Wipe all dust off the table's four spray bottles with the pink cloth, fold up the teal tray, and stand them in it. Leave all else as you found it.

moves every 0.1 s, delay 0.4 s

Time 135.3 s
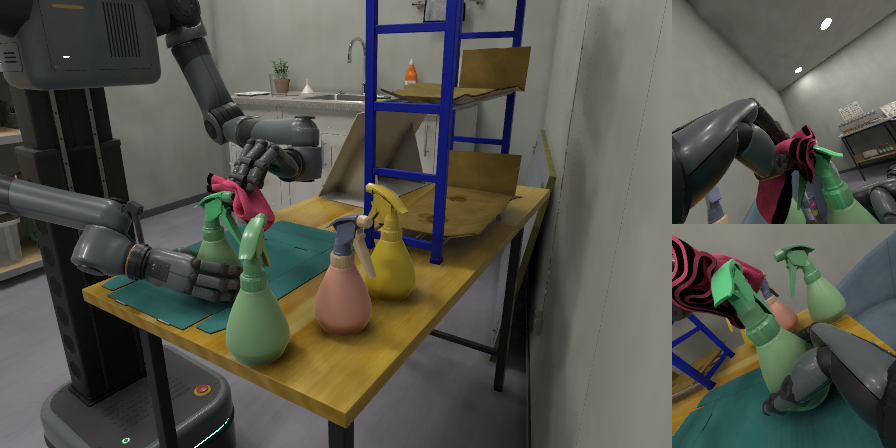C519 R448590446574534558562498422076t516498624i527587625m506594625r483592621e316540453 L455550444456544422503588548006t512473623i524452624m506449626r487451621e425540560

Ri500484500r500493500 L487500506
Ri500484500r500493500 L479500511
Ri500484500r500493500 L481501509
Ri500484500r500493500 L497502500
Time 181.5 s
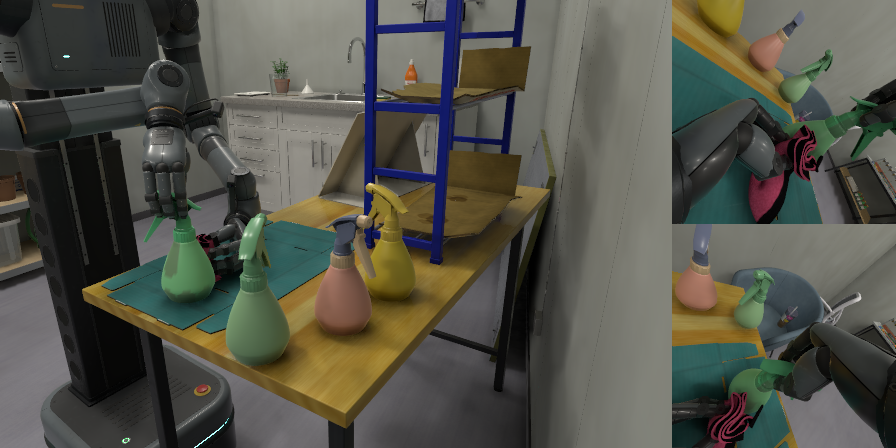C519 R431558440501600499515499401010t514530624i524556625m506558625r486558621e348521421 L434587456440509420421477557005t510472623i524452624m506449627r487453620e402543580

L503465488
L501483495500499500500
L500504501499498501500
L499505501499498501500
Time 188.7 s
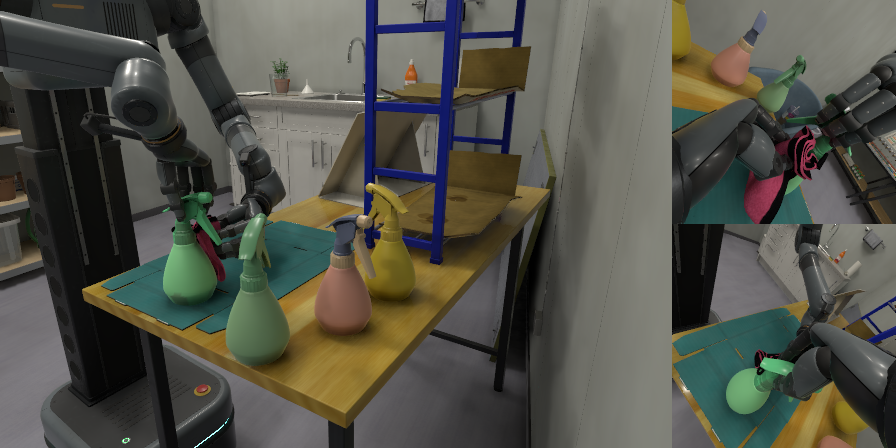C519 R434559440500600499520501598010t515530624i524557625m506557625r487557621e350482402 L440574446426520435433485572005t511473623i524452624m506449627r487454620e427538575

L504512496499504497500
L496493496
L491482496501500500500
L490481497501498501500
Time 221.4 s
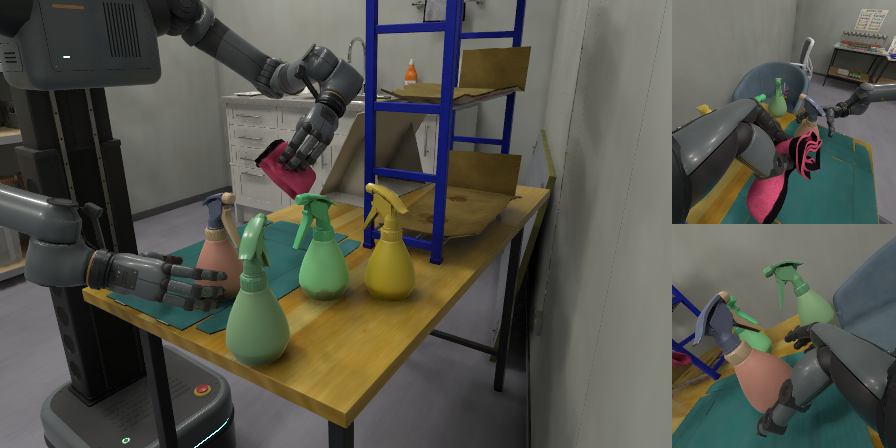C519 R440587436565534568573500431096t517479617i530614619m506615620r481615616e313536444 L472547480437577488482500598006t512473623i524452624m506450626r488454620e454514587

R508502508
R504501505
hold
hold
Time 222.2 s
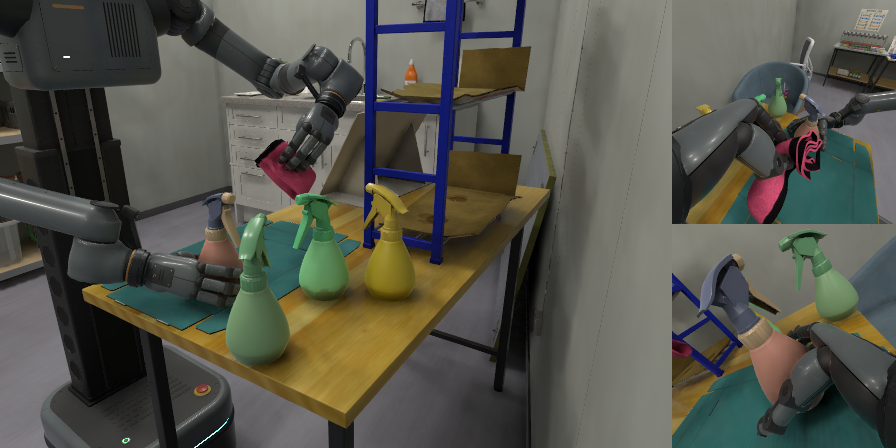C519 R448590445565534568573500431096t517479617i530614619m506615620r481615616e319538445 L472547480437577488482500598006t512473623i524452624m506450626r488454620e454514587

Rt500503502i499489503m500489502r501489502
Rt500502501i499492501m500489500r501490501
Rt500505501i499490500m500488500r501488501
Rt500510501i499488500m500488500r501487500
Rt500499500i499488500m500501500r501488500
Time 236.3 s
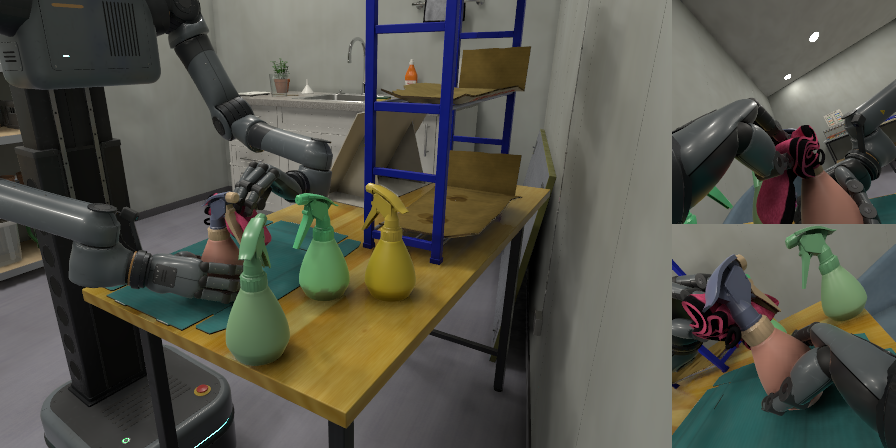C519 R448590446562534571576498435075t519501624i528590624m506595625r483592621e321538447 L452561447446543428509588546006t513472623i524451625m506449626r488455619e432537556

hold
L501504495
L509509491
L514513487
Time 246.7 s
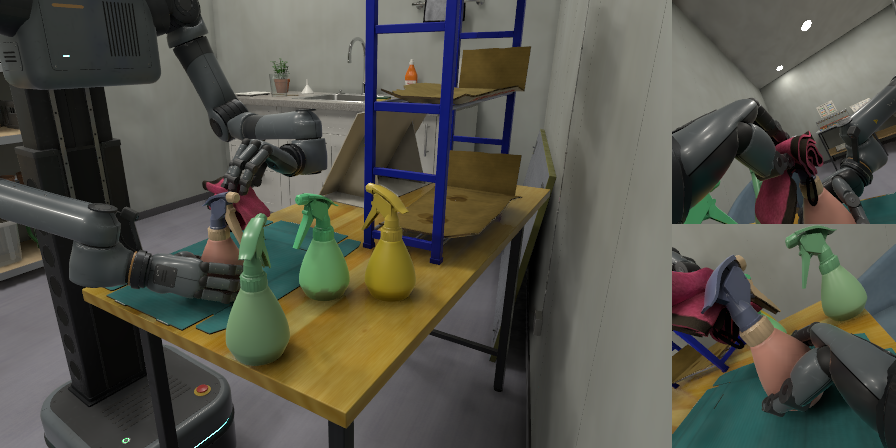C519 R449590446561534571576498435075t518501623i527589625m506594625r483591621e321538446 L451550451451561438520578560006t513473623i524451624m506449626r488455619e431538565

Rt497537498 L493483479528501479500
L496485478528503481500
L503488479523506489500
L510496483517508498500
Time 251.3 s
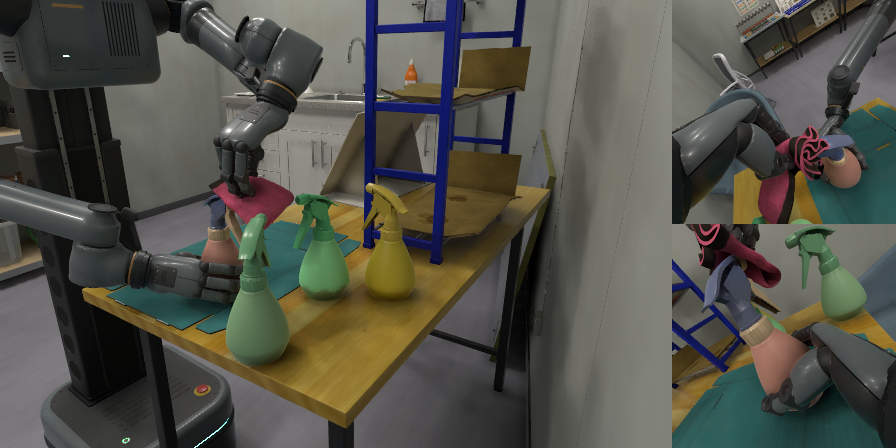C519 R448590446562534571576498435075t519501623i527589625m506594625r483591621e321538447 L457547431486598510556499583006t514473623i524452624m506450626r488455619e456509531

hold
Rt497537498 L499502500
hold
hold
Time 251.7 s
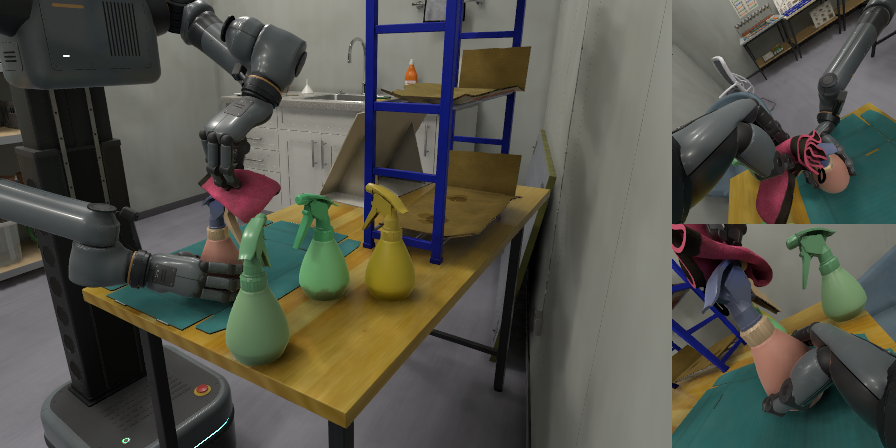C519 R448590446562534571576497435075t518501623i527589625m506594625r483591621e321538447 L450545436487599509556500583006t513473623i524451624m506450626r488455619e456512536

hold
hold
hold
hold
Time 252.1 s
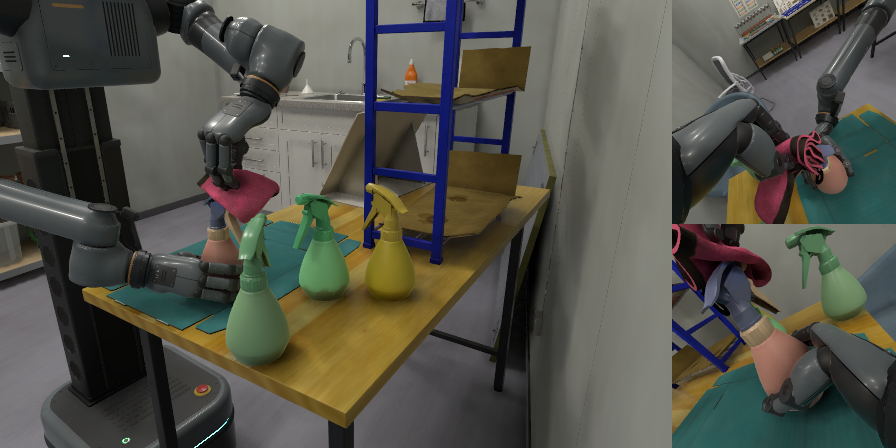C519 R448590446562534571576498435075t518501623i527589625m506594625r483591621e321538446 L450545437486599510556499583006t513473623i524451624m506450626r488455619e456512536

hold
L495504504493496491500
Rt496537498i499478499 L488505509485493480500
L483507513481492476500
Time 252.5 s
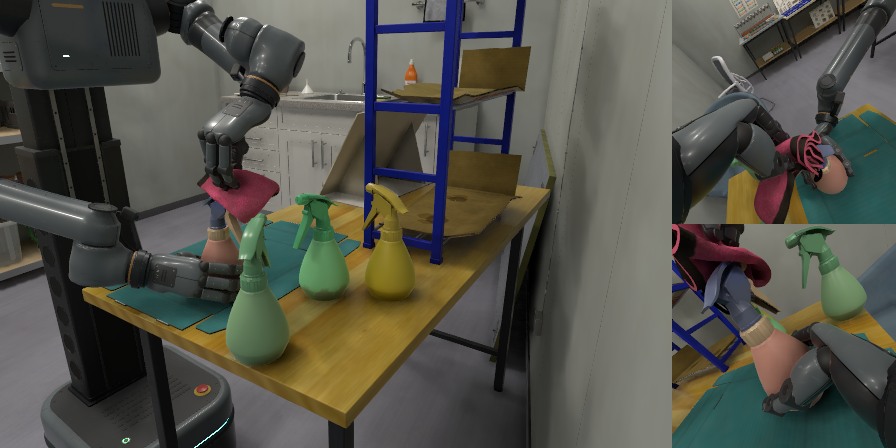C519 R448590446561534571576498435075t518501623i527589625m506594625r483591621e321538446 L450545436486599510556499583006t513473623i524451624m506450626r488455619e456512536

L480509514481492477500
L480512514487494484500
L481515513493497491500
L489512507497499496500
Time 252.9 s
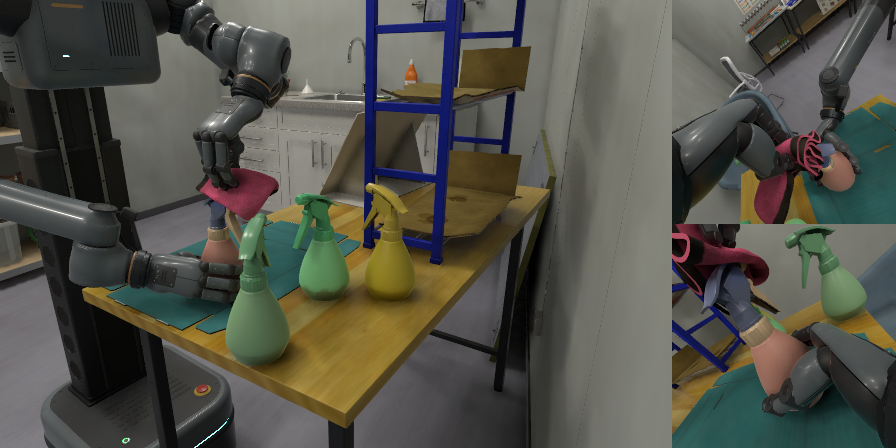C519 R448590446562534571576498435075t518500623i527589625m506594625r483591621e321538446 L449546438500600499551501586006t513473623i524452624m506450626r488455619e455517544

hold
Rt495537498i499478499 L500505500
hold
hold
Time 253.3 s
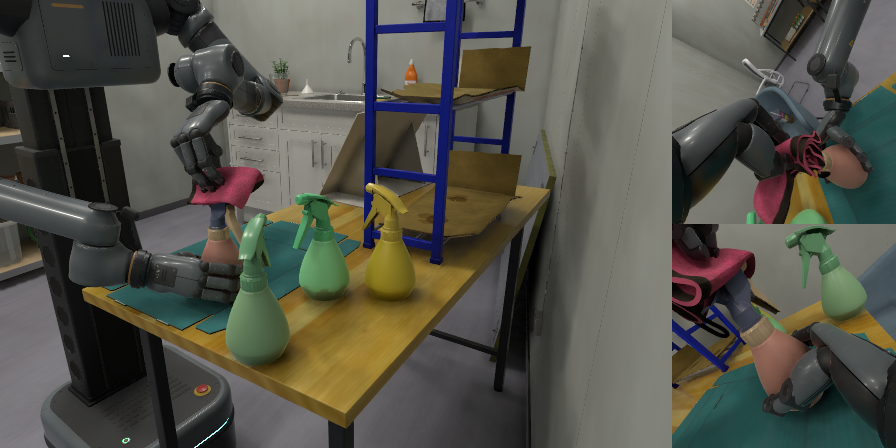C519 R448590446561534571576498435075t518501623i527589625m506594625r483591621e321538446 L440550444526594480544507590006t512473623i524452624m506449626r488454620e449526560

hold
L506502495
L511499491
L504501498
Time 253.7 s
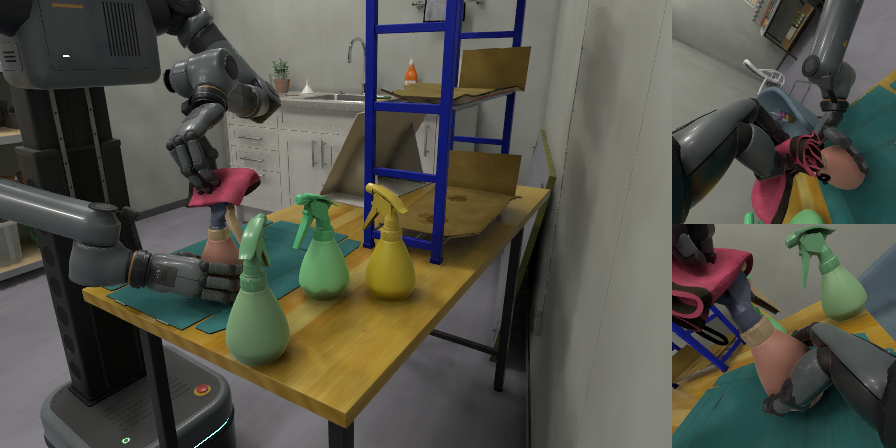C519 R448590446561534571576498435075t517500623i527589625m506594625r483591621e321538446 L440550444527594479544507590006t512473623i524452624m506449626r488454620e448526560

L493506507
L498505502
L510499492
L506500495
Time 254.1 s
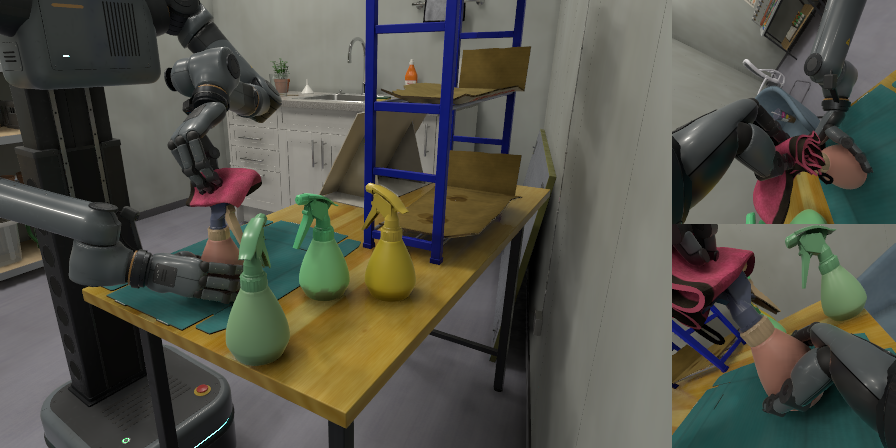C519 R449590446561534571576499435075t517501623i527589625m506594625r483591621e321538446 L442549442527594480544507590006t513473623i524452624m506449626r488454620e449526559

L494506505
L497505503
L508500494
L506500496
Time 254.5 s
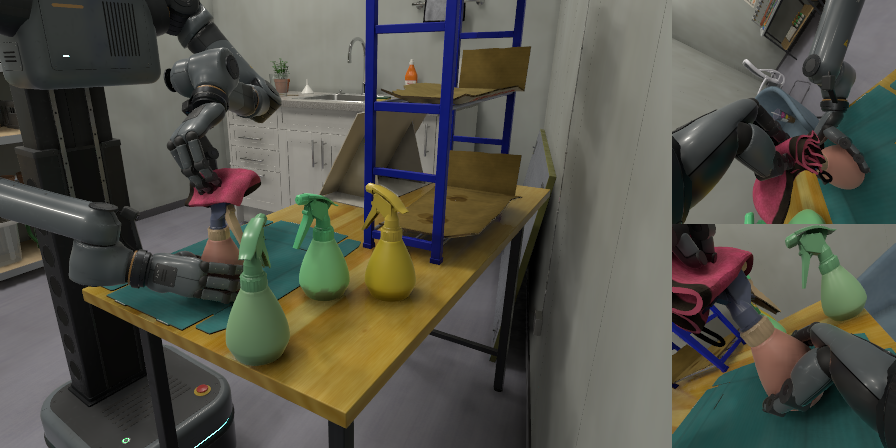C519 R449590446561534571576499435075t517501623i527589625m506594625r483591621e321538446 L441549443527594480544507590006t513473623i524452624m506449626r488454620e449526559

L494505505
L489510509496500495500
L490513508491500489500
L487518510489500486500
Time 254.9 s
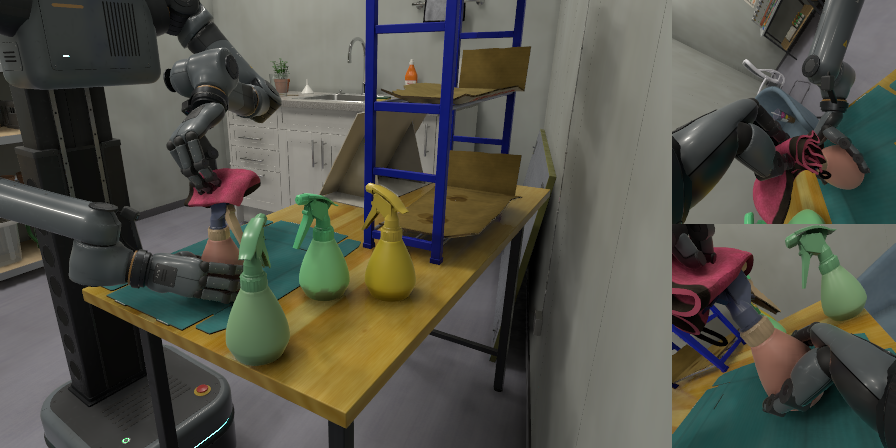C519 R449590446561534571576499435075t517501623i527589625m506594625r483591621e321538446 L441549443527594480544507590006t513473623i524452624m506449626r488454620e449526559

L482524514490501486500
L491514507493501490500
L506501496
L505501496
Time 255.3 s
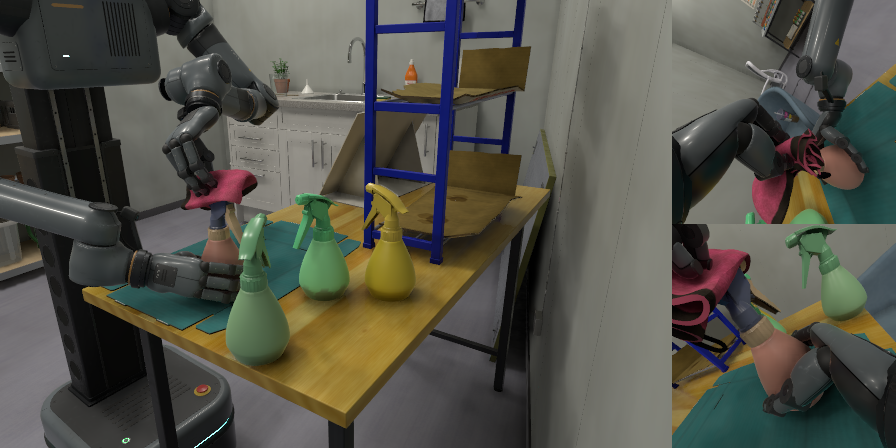C519 R449590446561534571576498435075t517501623i527589625m506594625r483591621e321538446 L438551445534590474544509589006t512473623i524452624m506449626r488454620e446529564

Rt494537497m501483498r501494500 L495509504
L499506501
L509495493
L507496495
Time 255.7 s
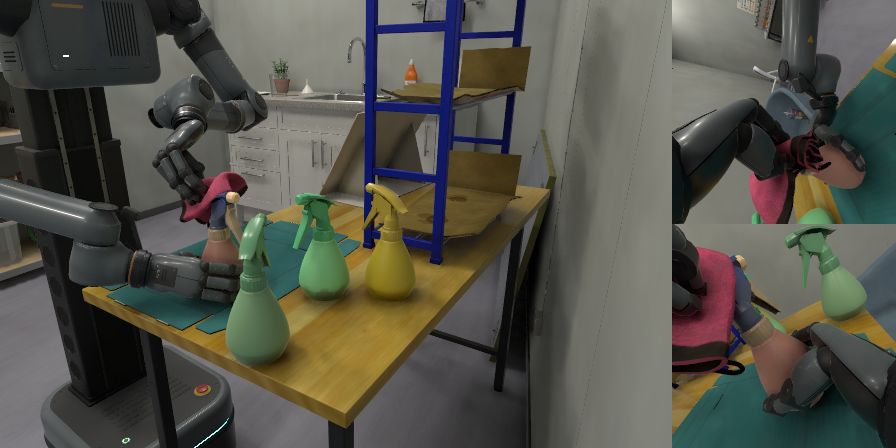C519 R449590446561534571576499435075t517501623i527589625m506595625r483592621e322538446 L435555448546581465546512588006t513473623i524452624m506449627r488454620e439533571

L496508504
L498506502
L509495494
L507497496
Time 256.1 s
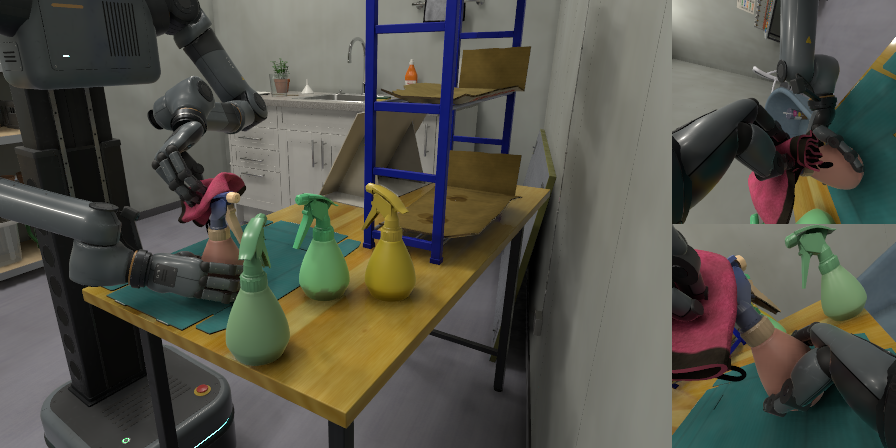C519 R449590446561534571576499435074t517501623i527589625m506595625r483592621e321538445 L435555448546581465546512588006t513473623i524452624m506449627r488454620e439533571

L496508504
L498506502
L509494493
L512490491
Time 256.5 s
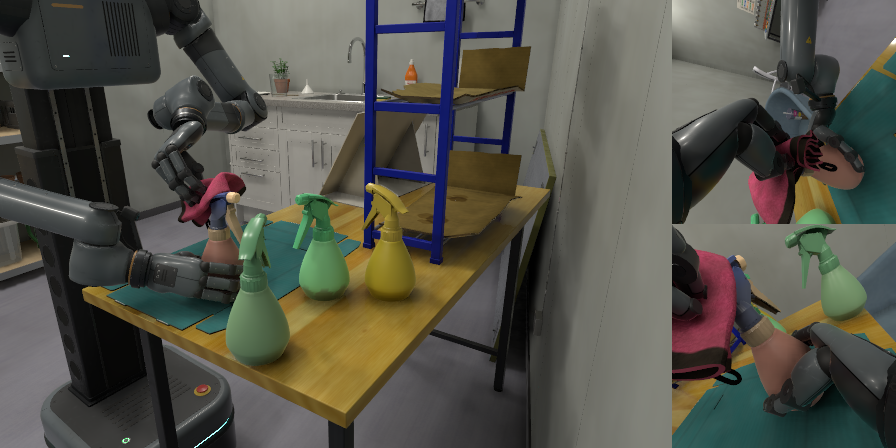C519 R449590446561534571576499435074t517501623i527589625m506595625r483592621e321538445 L435555448546581464546512588006t513473623i524452624m506449627r488454620e439533571

L508495495
hold
hold
hold
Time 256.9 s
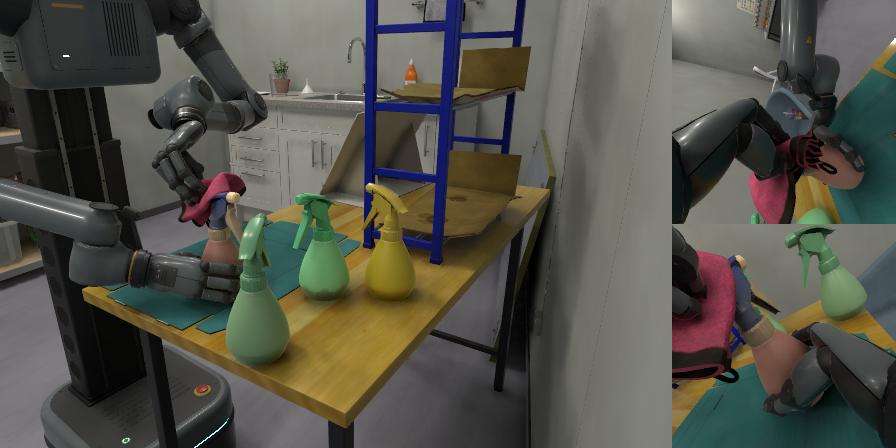C519 R449590446561534571576499435074t517501623i527589625m506595625r483592621e321538445 L435554447546581465546512588006t513473623i524452624m506449627r488454620e440532570

L502502498
hold
hold
hold
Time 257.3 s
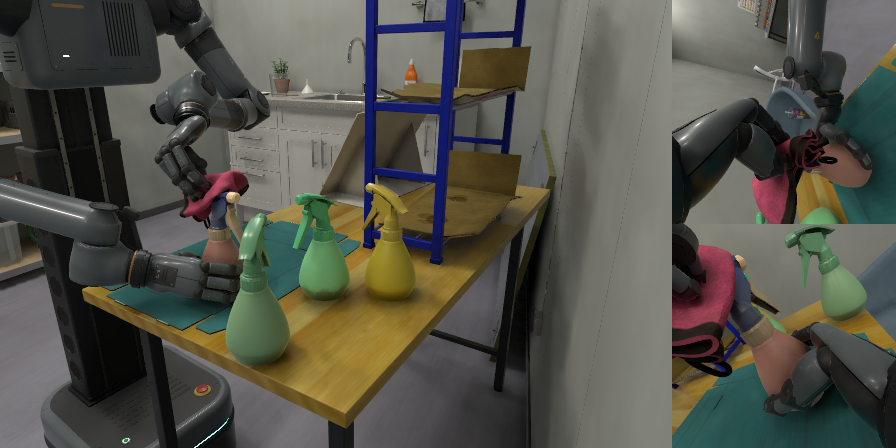C519 R449590446561534571576499435074t517501623i527589625m506595625r483592621e321538445 L436554447546582465546512588006t513473623i524452624m506449627r488454620e440532570

hold
hold
Rt496536498i499478499m501483499r501494500
hold
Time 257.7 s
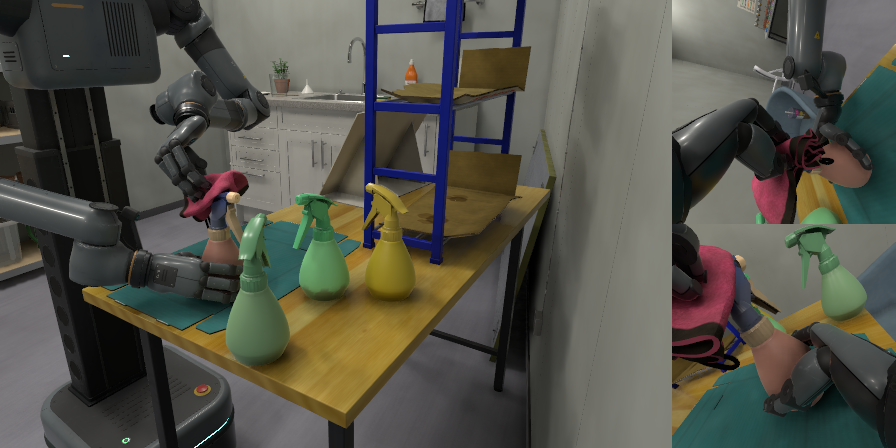C519 R449590446561534571576499435074t517501623i527589625m506595625r483592621e321538445 L436554447546581465546512588006t513473623i524452624m506449627r488454620e440532570

hold
hold
hold
hold
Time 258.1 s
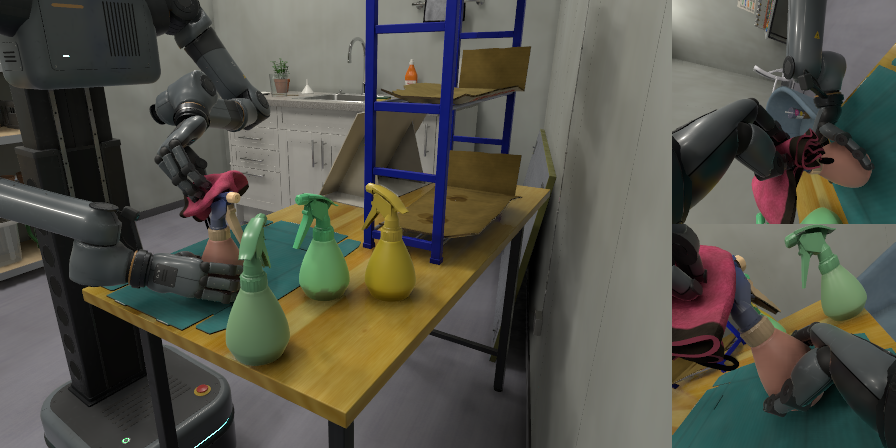C519 R449590446561534571576499435075t517501623i527589625m506595625r483592621e321538445 L436554447546581465546512588006t513473623i524452624m506449627r488454620e440532570

hold
L508490495509499512500
L512479492519499524500
L512475488524499527500
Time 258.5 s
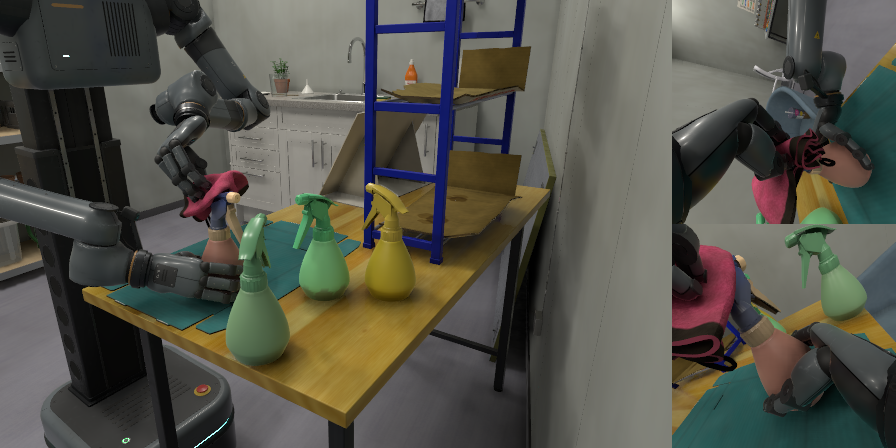C519 R449590446561534571576499435075t517501623i527589625m506595625r483592621e321538445 L436554447546581465546512588006t513473623i524452624m506449627r488454620e440532570

L507479487525499523500
L500487484526498512500
L496498480527498500500
L492509476528498489500
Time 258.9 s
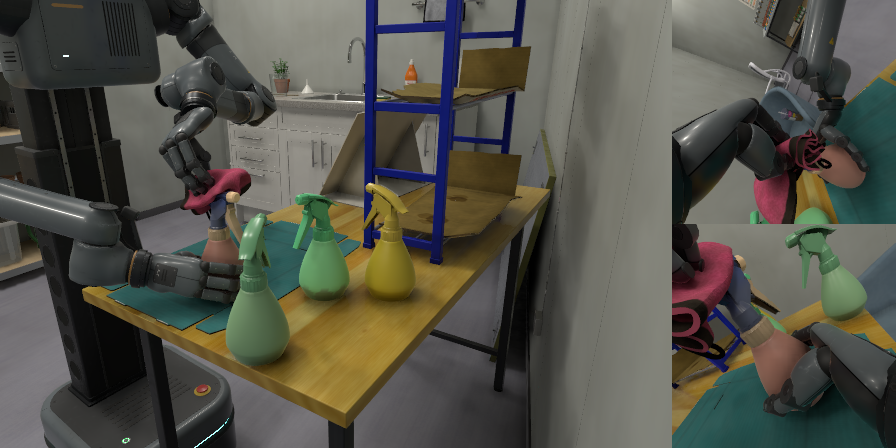C519 R449590446561534571576499435075t517501623i527589625m506595625r483592621e321538446 L438549446527594480543506590006t513473623i524451624m506449626r488455619e450525558

L490517473529499481500
L491522474528500478500e478460428
L495524480525500479500e472459437
L507526495517500485500e482474465
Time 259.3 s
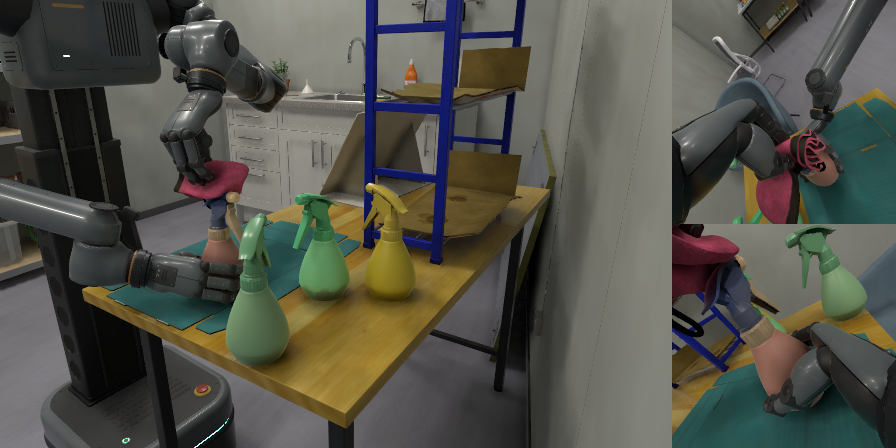C519 R449590446561534571576499435075t517501623i527589625m506595625r483592621e321538446 L438545441514598514542481589006t513473623i524452624m506450626r488455619e454516540

L515525508507500493500e497495494
L513517510502500498500
hold
hold
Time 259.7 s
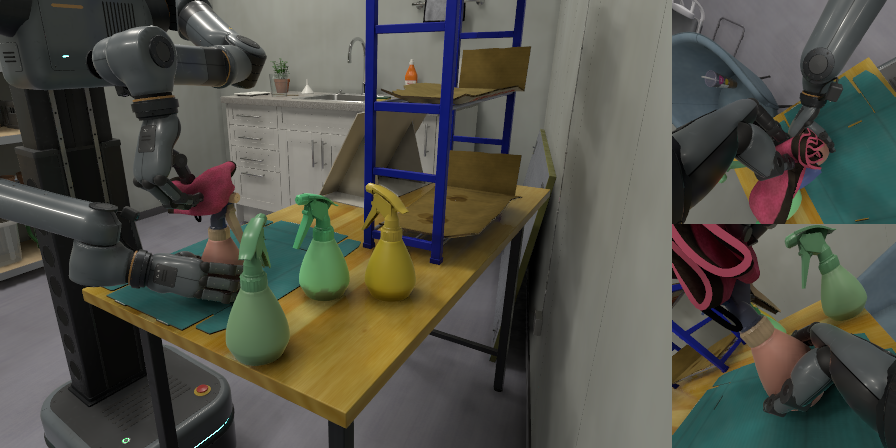C519 R449590446561534571576499435075t517501623i527589625m506595625r483592621e321538446 L435555432541573554527433569006t513474623i524452624m506450626r488455619e444498507

hold
hold
L501501503
L494501508
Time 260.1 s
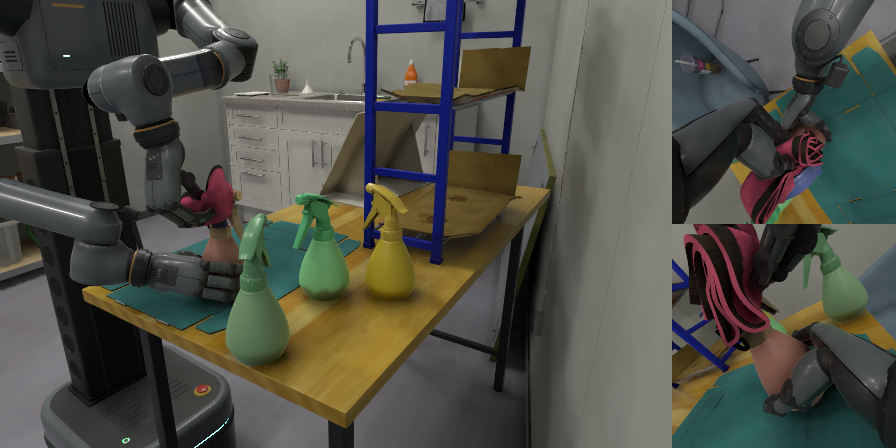C519 R449590446561535571576498435075t516501623i527589625m506595625r483592621e321538446 L438560435544569557524430567006t513474623i524452624m506450626r488455619e444499508

L491500509
L502500500
L514500491
L519499486
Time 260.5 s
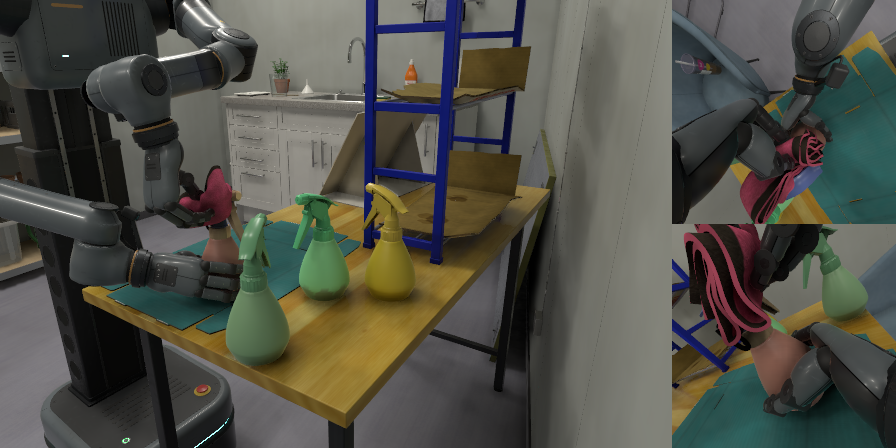C519 R449590446561534571576498436075t516501623i527589625m506595625r483592621e321538446 L438560435544569557524430567006t513474623i524452624m506450626r488455619e445499508

L516499489
L503499500
L490499510
Rt498537498i499478499r501494500 L484499514
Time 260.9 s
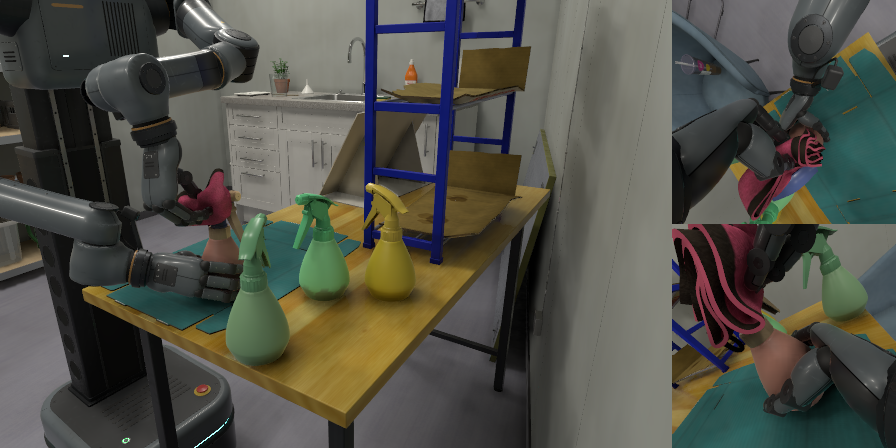C519 R449590446561534571576498435075t516501623i527589625m506595625r483592621e321538446 L439560434544569557524430567006t513474623i524452624m506450626r488455619e444498508

L488499511
L501500501
L514500491
L519499486
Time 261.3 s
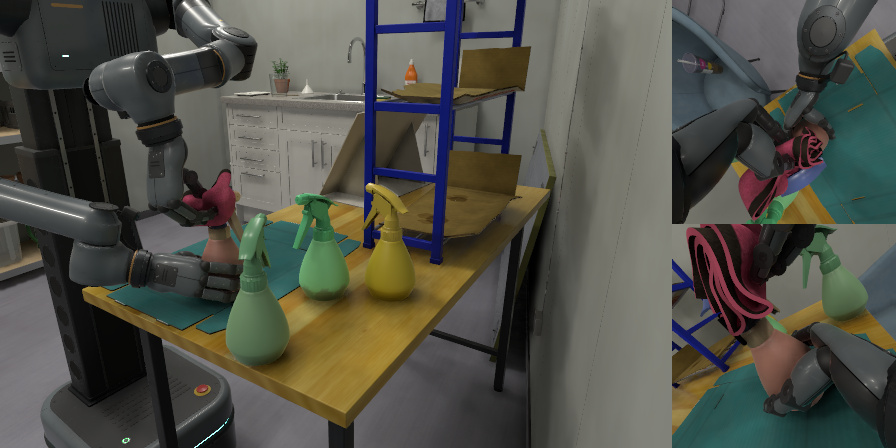C519 R449590446561534571576498436075t516501623i527589625m506595625r483592621e321538446 L439559434544570557524430567006t513474623i524452624m506450626r488455619e445499508

L516499488
L503498499
L490498510
L484499514
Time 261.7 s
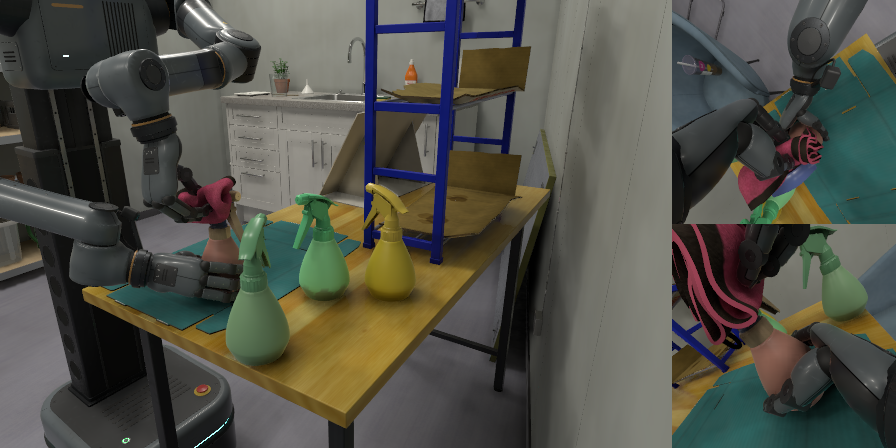C519 R449590446561534571576498435075t517501623i527589625m506595625r483592621e321538446 L438558435544570557525430567006t513474623i524452624m506450626r488455619e445499509

L488499511
L501500500
L512499491
hold
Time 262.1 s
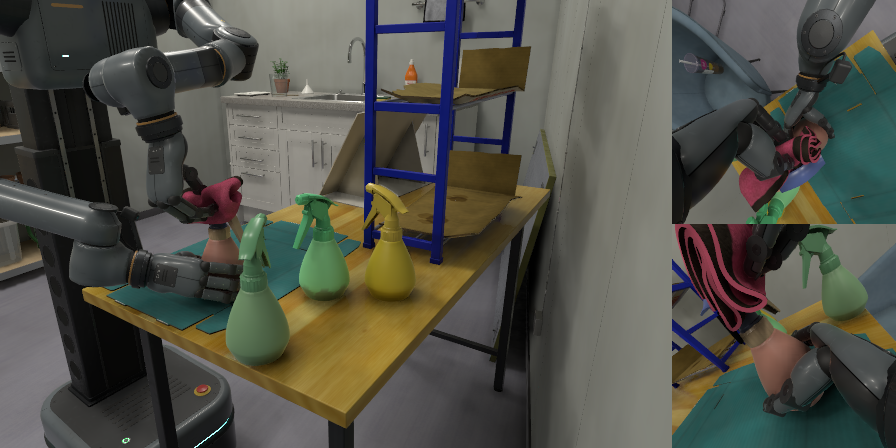C519 R449590446561534572576498436075t517501623i527589625m506595625r483592621e321538446 L439557435544570557525430567006t513474623i524452624m506450626r488455619e445499509

L504500498
hold
hold
L494490493499500501500
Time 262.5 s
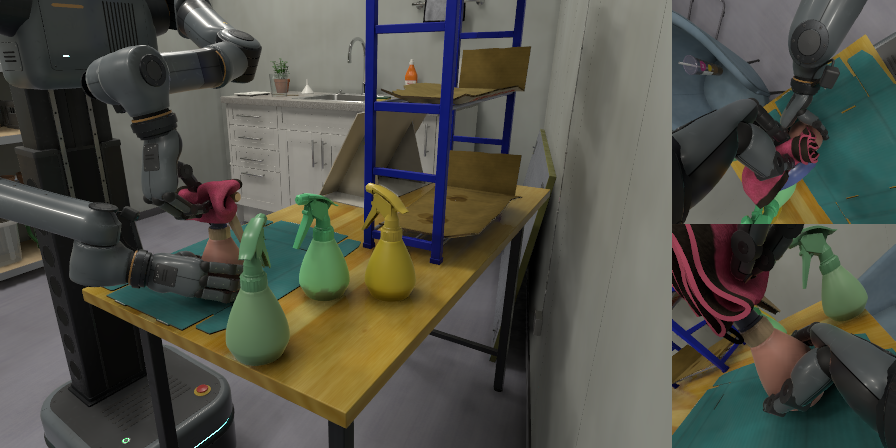C519 R449590446561534571576498435075t517501623i527589625m506595625r483592621e321538446 L438557436544570557525430567006t513474623i524452624m506450626r488455619e446499509

L488479488497500503500
L492474495490501508500
L502475507482500514500
L511477516477500519500
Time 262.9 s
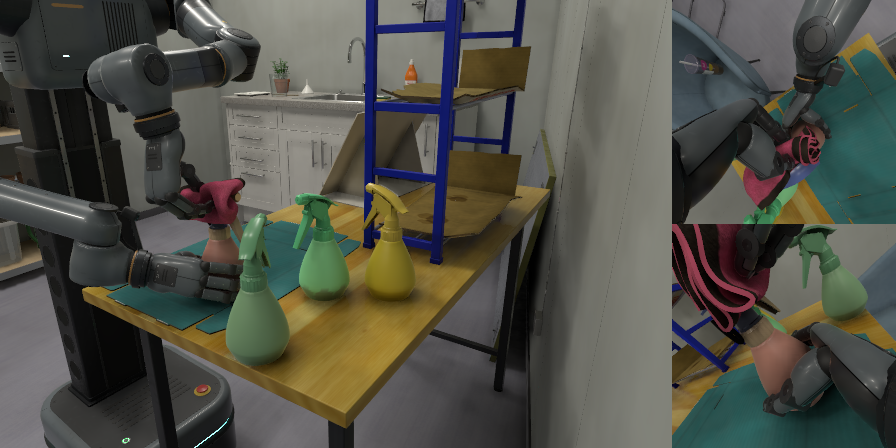C519 R449590446561534571576498435075t517501623i527589625m506595625r483592621e321538446 L439556435543570557525430567006t513474623i524452624m506450626r488455619e445498508

L516479521474500521500
L517483522473500521500
L516487521473500522500
L517495519474500522500
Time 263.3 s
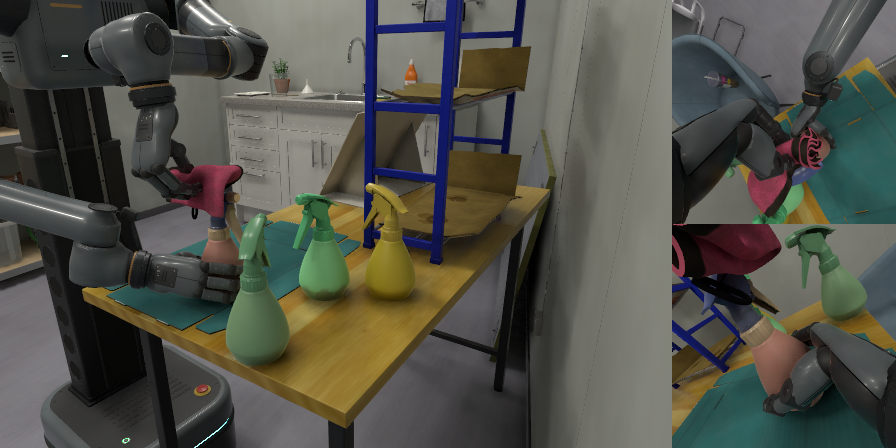C519 R449590446561534571576499435075t517501623i527589625m506595625r483592621e321538446 L436546434532585541534449579006t513473623i524451624m506450626r488455619e455502522

L519503519473500522500
L520511518473500522500
L521517517473500522500
L522521515473499522500
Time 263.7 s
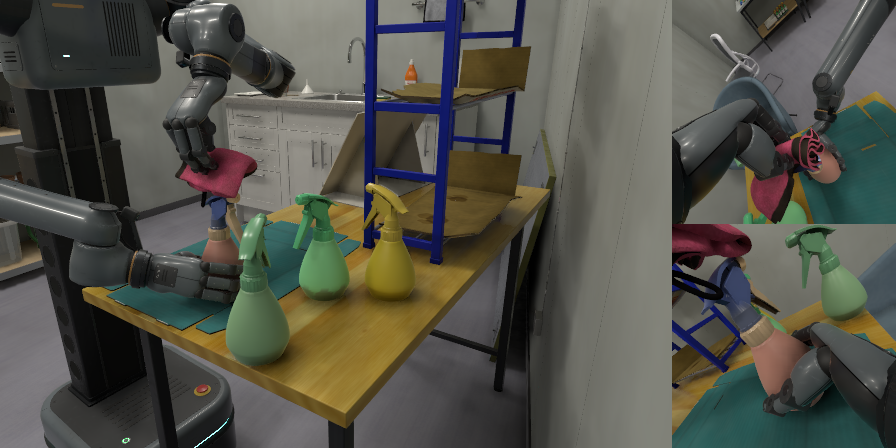C519 R449590446561534571576499435075t517501623i527589625m506595625r483592621e321538446 L441539441507599508543490590006t513473623i524451624m506449627r488455619e460511544

L522522515472499522500
L521523515471499523500
Rt496536498r501493500 L519525513472499523500
L513525505478500518500
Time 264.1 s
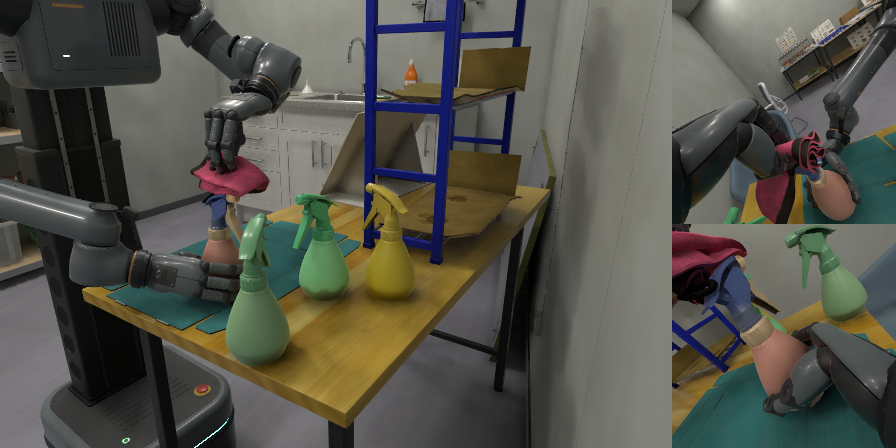C519 R449590446561534571576498435075t517501623i527589625m506595625r483592621e321538446 L449543448472589465538544581006t512472623i524451624m506449627r488454620e449525570

L504523495485500512500
L493523482492500506500
L485522475
L488515482
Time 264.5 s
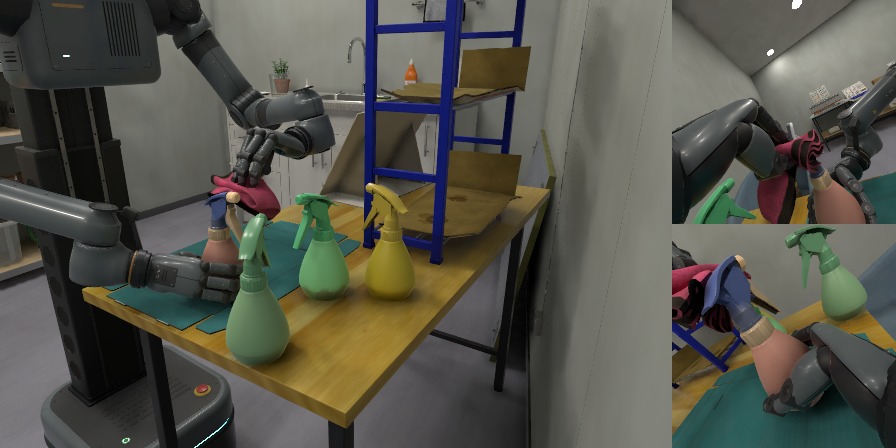C519 R449590446561534571576498435075t517501623i527589625m506595625r483592621e321538446 L456550453451560436519579559006t512472623i524451624m506448627r488454620e438533569

L496506493
Rt502537498r500494500
hold
L499502497
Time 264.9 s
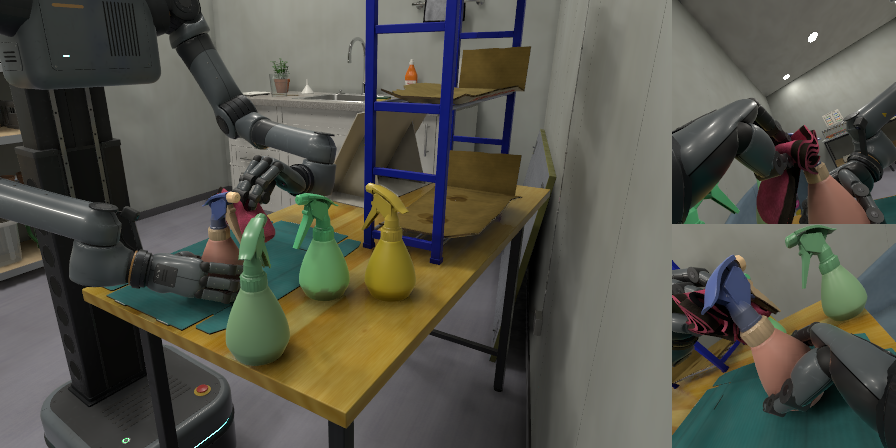C519 R449590446561534571576498435075t517501623i527589625m506595625r483591621e321538446 L453559446445544429510588546006t512472623i524451624m506448627r488454620e433536556

hold
L499502497
Rt499537498 L506502492500500501500
L515502486
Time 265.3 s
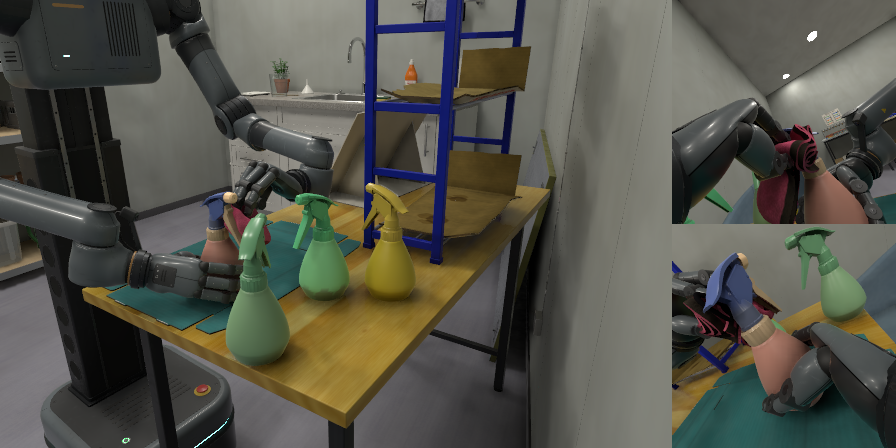C519 R449590446562534571576498435075t518501623i527589625m506595625r483591621e321538446 L453560446446544429510588546006t512472623i524451624m506448627r488454620e433536556

L520501482
L518500483
L505499494
Rt498537498 L490500507
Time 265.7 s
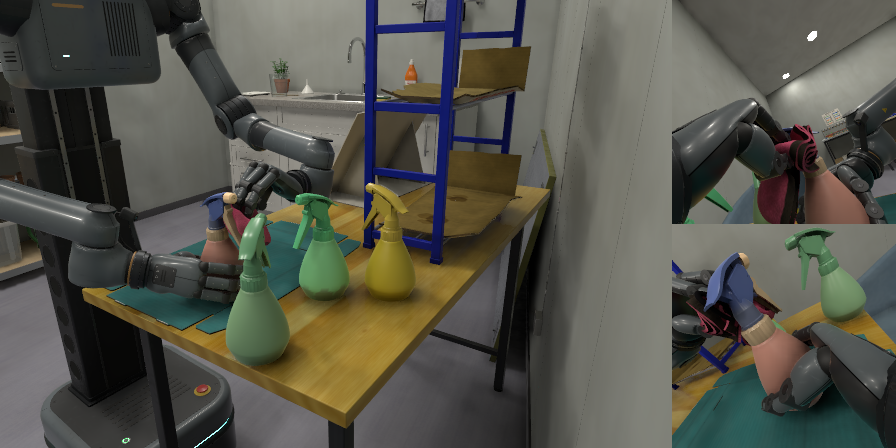C519 R448590446562534571576497435075t519501623i527589625m506595625r483591621e321538447 L454560445445544429510588547006t512472623i524451624m506448627r488454620e434536554

L481501514
L479500514
L493500503
L509501491
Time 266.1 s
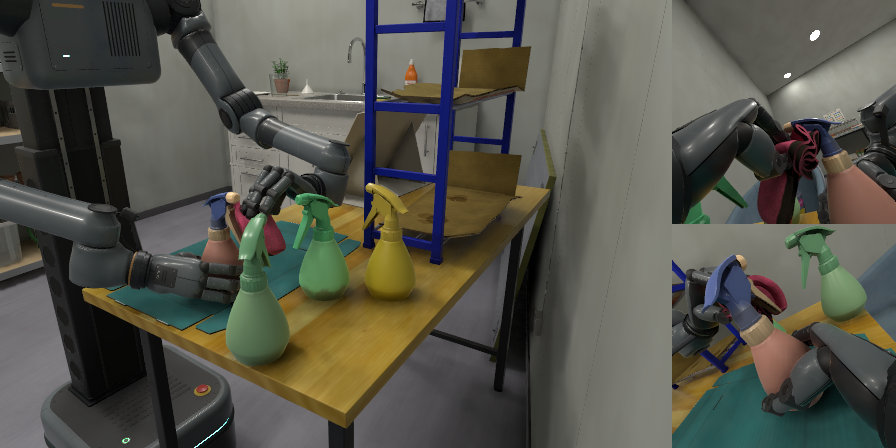C519 R449590446562534571576498435075t519501623i527589625m506594625r483591621e321538447 L460560439445544429510588546006t512472623i524451624m506448627r488454620e439531546

L518501483
L518500483
Rt497537498 L505499494
L490500507
